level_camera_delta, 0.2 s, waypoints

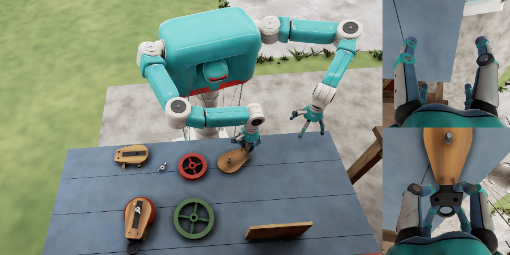R 205 1029 635, 0 100 1, 19 -1 98, 39, tips 0 -27 122, 27 0 122, 0 25 123, -25 0 122. L 484 1017 720, -1 100 1, -81 -1 59, 126, tips 0 72 123, 72 0 123, 0 -72 123, -72 0 123. Base. Camera 1944, -3 81 58, 100 4 0

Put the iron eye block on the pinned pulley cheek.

R495513499500500500485t500527485i461502474m499460471r539503473 L499499500500502500500i500500500m500500500r500500500 B500500500
